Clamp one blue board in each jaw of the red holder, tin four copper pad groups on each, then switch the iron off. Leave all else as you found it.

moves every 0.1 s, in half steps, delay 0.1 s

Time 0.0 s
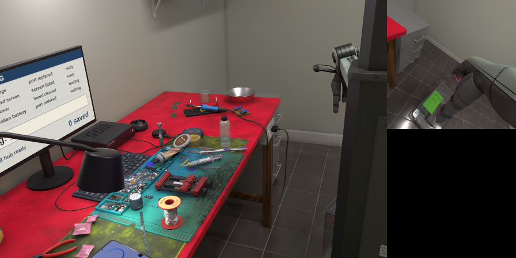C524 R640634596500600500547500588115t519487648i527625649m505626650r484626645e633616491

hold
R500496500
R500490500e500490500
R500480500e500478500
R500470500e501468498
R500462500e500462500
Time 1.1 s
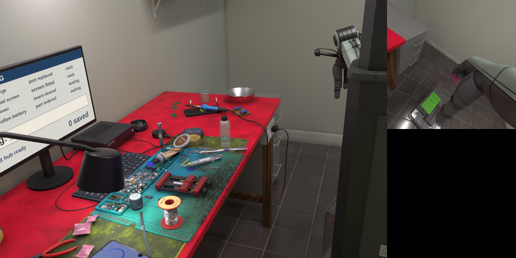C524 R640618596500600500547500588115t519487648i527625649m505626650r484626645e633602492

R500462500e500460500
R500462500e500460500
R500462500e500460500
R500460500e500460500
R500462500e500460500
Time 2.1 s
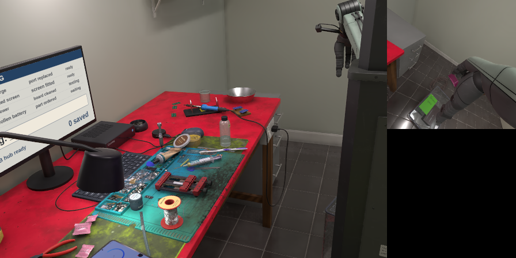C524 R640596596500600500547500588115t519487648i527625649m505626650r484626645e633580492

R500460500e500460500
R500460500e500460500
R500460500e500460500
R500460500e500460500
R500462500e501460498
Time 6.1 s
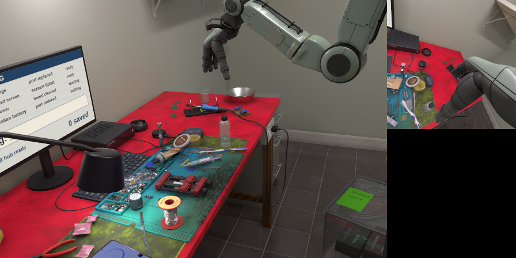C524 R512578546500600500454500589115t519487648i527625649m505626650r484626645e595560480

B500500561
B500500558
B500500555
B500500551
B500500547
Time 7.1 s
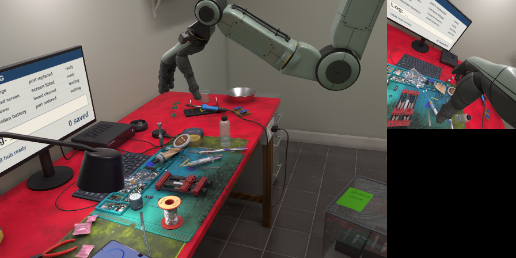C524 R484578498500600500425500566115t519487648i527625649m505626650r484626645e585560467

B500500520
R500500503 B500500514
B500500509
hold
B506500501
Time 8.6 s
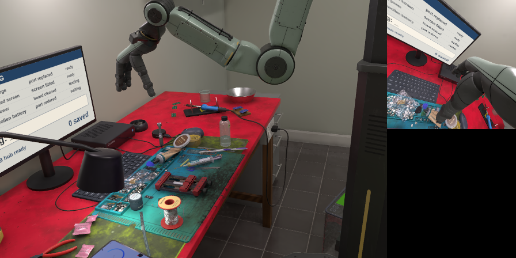C524 R447579516500600500421500561115t519487648i527625649m505626650r484626645e552560489

B519500500
hold
hold
hold
hold
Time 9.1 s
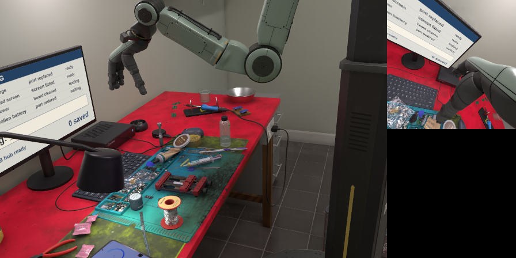C524 R443578520500600500421500561115t519487648i527625649m505626650r484626645e545560494

hold
hold
hold
hold
hold
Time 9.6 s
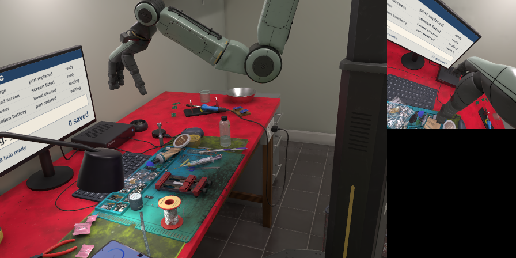C524 R442578520500600500421500561115t519487648i527625649m505626650r484626645e545560494

Ri498500500m500490500r500497500
Ri496500500m500464493r500471500
Ri494500499m501437469r501436480
Ri494500499m502441451r502431450
Rm504466450r503454442
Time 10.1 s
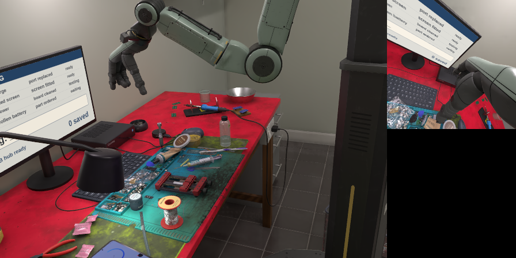C524 R442579520500600500421500561093t519487648i522624649m504573632r484577637e545560494

Rm503489470r502484459
Rm500499489
Rm500499496r500499493
Ri500498501r500501495
R506502505500502500500t500503501i500490502
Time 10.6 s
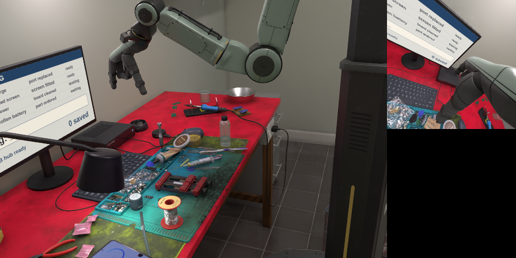C524 R442578520500600500421500561083t519487647i519625648m508553590r486547582e545560494

R513508512500506500500t500507501i500486502
R526516526500512500500t500510501i500486501
R539524541500520500500t500511501i500489500
R554532554500526500500t500510500i500490499
R565538564500532500500t500511500i500489493
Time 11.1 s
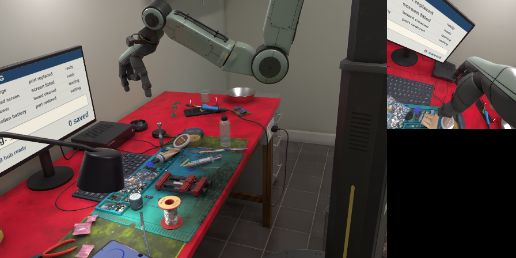C524 R451584529500600500431500572059t520500649i520604650m508552590r487548580e552562494

R569542568501534498500t500510499i501489487
R570542571501534498500t500508497i502491483
R570542571501534498500t500509491i501497492
R570542571501534498500t501511484i501497493
R571542569501534498500t502510483
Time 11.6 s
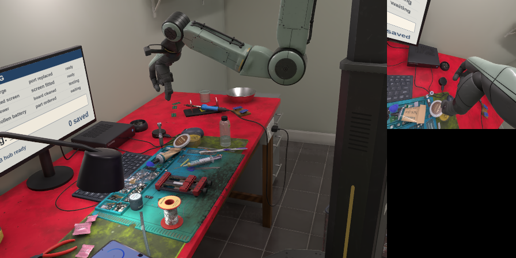C524 R470595548500600499458501591036t520517640i521591634m508552590r487548580e563563493

R571542569501536498500t501510497i502493495m500500498r500500498
R571542569501536498500t499497504i500500499m500501500r500500499
R571542569501534498500t500500497m500500501
R573542570501534498500t500499494m500500501r500500501
R573540570503534500500t501501494
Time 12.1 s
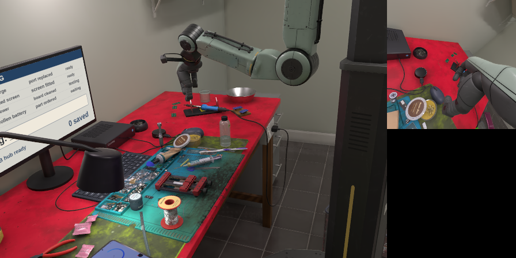C524 R490607568500600498490502599029t521523631i522589630m508552590r487548579e568563492

R572540567503534500500t500500497
R572540567503536500500
R573540570502536497500
R573540570502534497500
R574540568503534500500
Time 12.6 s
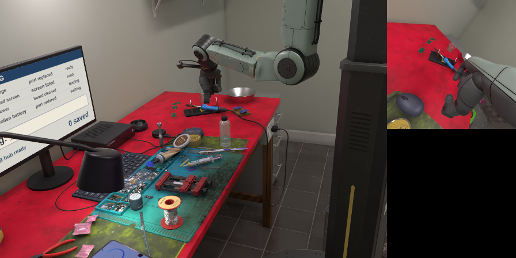C524 R509617584500600498519501598029t521523628i522590630m508552590r487548580e567563493

R575540567503534500500
R574538568503534500500
R574538568501536498500
R574538568501536498500
R574538568503534500500
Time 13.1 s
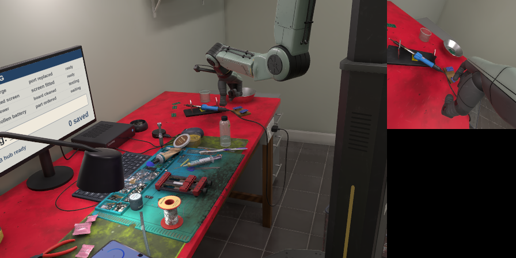C524 R530628603499600499550501586029t521523628i522590630m508552590r487548580e563563501

R569534562504532498500
R560528553502528497500
R547522541501520498500
R530514530501514498500
R514506515501508498500
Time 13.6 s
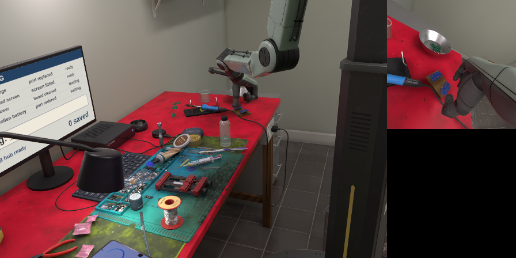C524 R546637617500600499570501571029t521523628i522590630m508552590r487548580e560560514

R504500505
hold
hold
R500502500
R497506500
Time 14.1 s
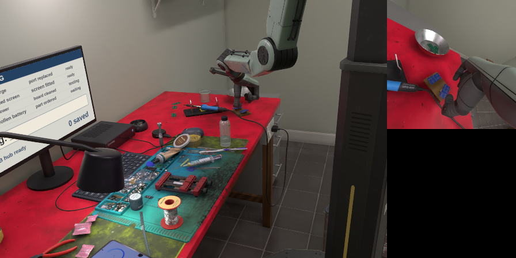C524 R547637618500600500572500569029t521523628i522590630m508552590r487548580e559559516

R496512499
R494518498
R495524496500502500500
R497526498
R498522499
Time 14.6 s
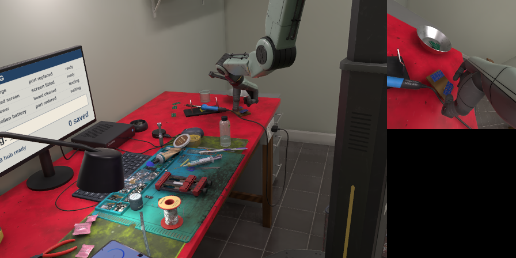C524 R546642618500600500573500569029t521523628i522590630m508552590r487548580e558559518

R498514499
R500508500
R500504500
hold
hold
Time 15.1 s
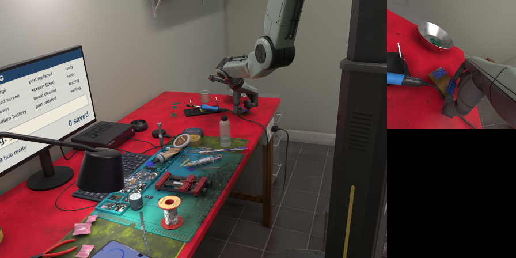C524 R546645618500600500573500569029t521523628i522590630m508552590r487548580e558559519

Rt501503500i501497500
Rt501505500i501495500
hold
Rt500504500i500495500
Rt500503500i500495500
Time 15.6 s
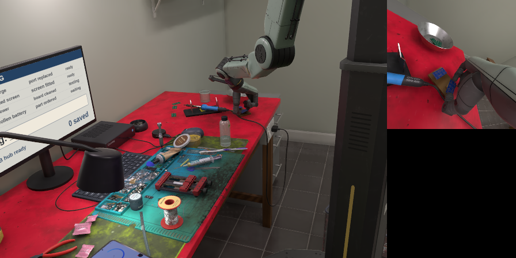C524 R546645618500600500572500569023t522527628i523585630m508552590r487548580e558559519

Rt500499500i500499500
Rt500501499i500498499m500500497r500500497
Rm500499496r500500496
Rt500503499i500497499
Rt500503500m500500496r500500496
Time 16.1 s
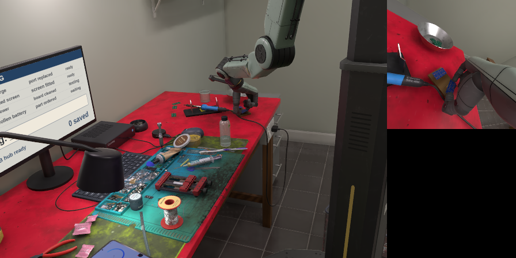C524 R546645618500600500573500569021t522528628i523583630m508552587r487548577e558559519

Rt500502500m500500496
Rm500500496r500501497
Rm500500497r500501498
hold
hold
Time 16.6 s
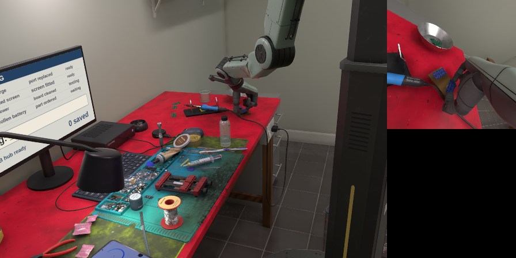C524 R546645618500600500572500569021t522528628i523584630m508552581r487549572e558559519

R500500500m500501499r500501499
R500496500
R498488499
R494480495
R483476483500498500500
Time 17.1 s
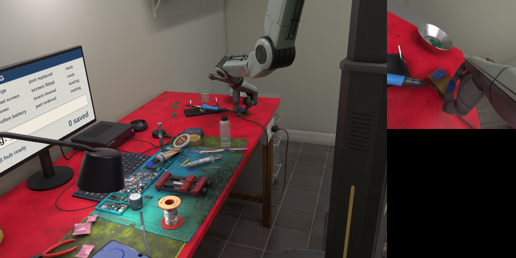C524 R545643617500600500573500569021t522528629i523583630m508553580r487550571e558559518

R469472468500496500500
R455472450499494502500
R441474438499490502500
R433478429499490502500
R429480424498490503500
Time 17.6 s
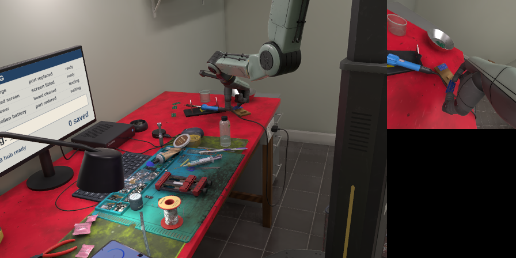C524 R534635605500600500568500573021t522528629i523583630m508553580r487550571e559561509

R430480422498490503500
R430480422498490503500
R432482421498490503500
R434484417496488502500
R437484417496488502500
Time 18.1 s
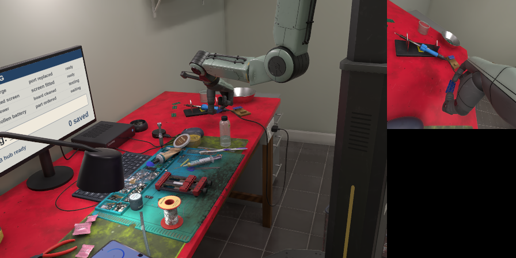C524 R513629581498600499560502580021t522528629i523583630m508553580r487550571e563563497

R439486414498490503500
R441488411498490503500
R447490407495490504500
R452494406495490504500
R456494404498490503500
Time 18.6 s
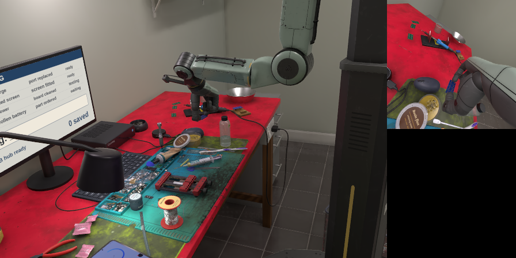C524 R499626559496600498553504585021t522528629i523583630m508553580r487550571e565563493

R461498400499490502500
R467502399498490503500
R474504397498492503500
R478506395497492500500
R482510395497492500500
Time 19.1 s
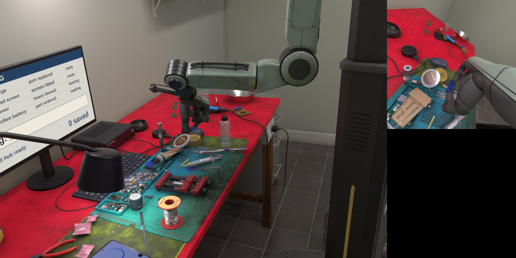C524 R490626531494600499546504589021t522528629i523583630m508553580r487550571e568563491

R485512395497494500500
R490514394498494499500
R493516394498494499500
R499520393498496499500
R500522394500496497500
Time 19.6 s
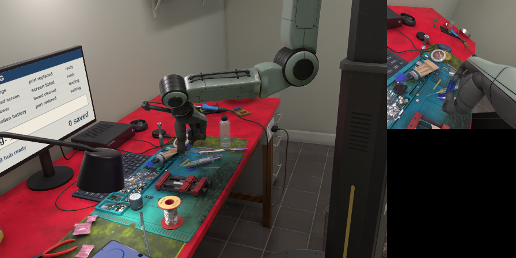C524 R487629502495600499540503592021t522528629i523583630m508553580r487550571e566563490

R502524395498496496500
R504524396498496496500
R506526403499498494500
R505526415499498494500
R503526435
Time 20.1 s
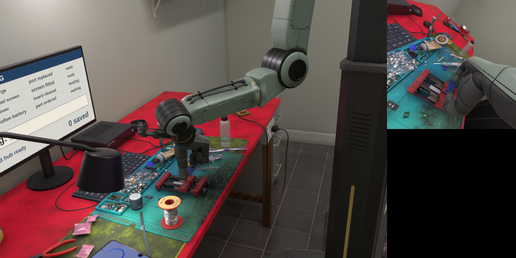C524 R489637473499600501537500593021t522528629i523583630m508553580r487550571e556562483

R502524457
R501518478498500499500
R500510493
R500506500498500499500
hold
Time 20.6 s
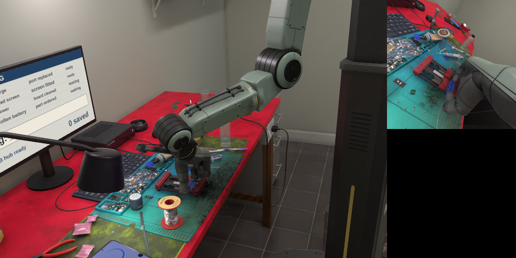C524 R489641467500600501537500593021t522528629i523583630m508553580r487550571e552561480

R500500500
hold
hold
hold
R502502501
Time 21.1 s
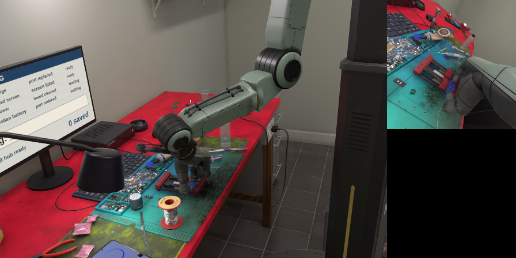C524 R489641467500600500537500593021t522528629i523583630m508553580r487550571e552561480

R502504501500498500500
R503506502
R502506501
R502506501
R500506500
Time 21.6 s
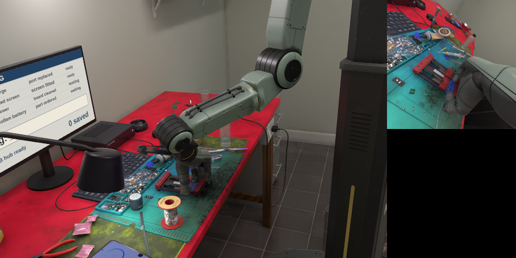C524 R490642467500600500536500593021t522528629i523583630m508553580r487550571e553561480

hold
hold
hold
Ri500499500
Rt500501500i500499500
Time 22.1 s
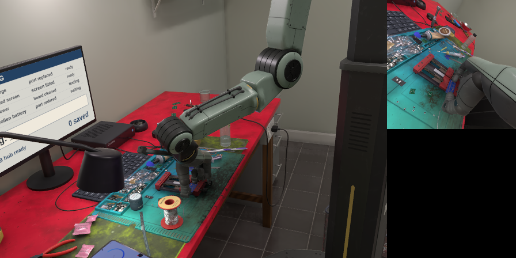C524 R490643467500600500536500593021t522529628i523583630m508553580r487550571e553561480

Rt500499500i500501500
hold
Rt500498500i500502500
Rt500498500i500502500
Rt500498500
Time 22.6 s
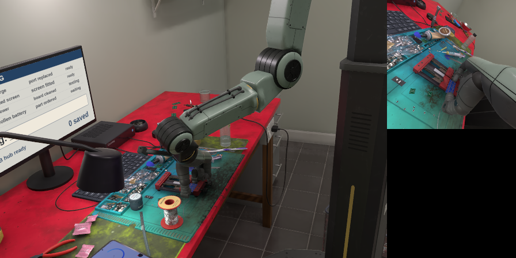C524 R490643467500600500536500593023t522527628i523585630m508553580r487550571e553561480

Ri500501500m500500503r500499502
Ri500501500m500499506r500499505
Rm500500507r500499506
Rm500500506r500499505
Rr500499503
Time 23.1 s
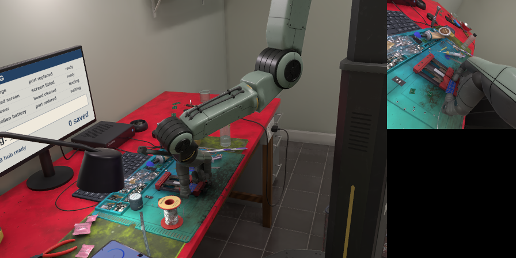C524 R490643467500600500536500593025t522526628i523587630m508553587r487549577e553561480

Rm500500502r500500502
R500498500t500497500i499503500
R500494500r500500501
R500488510
R498480523
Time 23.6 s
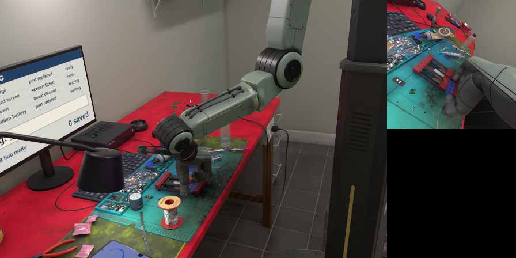C524 R489642467500600500536500593029t522523628i522589630m508553589r487549579e553561480

R497476542498502503500
R496472564496506505500
R496472584498506506500
R494474597498506506500
R495476602498508506500
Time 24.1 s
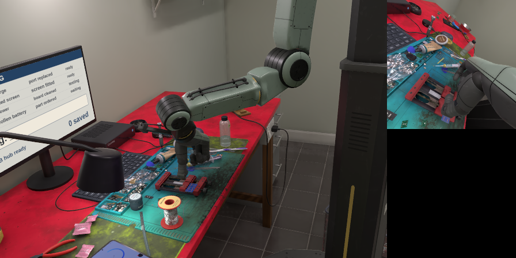C524 R488635484496600497539504592029t522523628i522590630m508553589r487548580e560563486

R495478605499510504500
R497480606501510506500
R500480606501510506500
R502482606500510503500
R504486607500512503500
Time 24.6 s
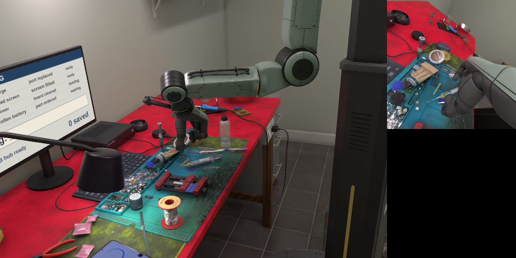C524 R488628515492600495548509587029t522523628i522590630m508553589r487548580e567563491

R507490606502514501500
R510492606502514501500
R514494607503514500500
R520498606501516498500
R525500605501516498500
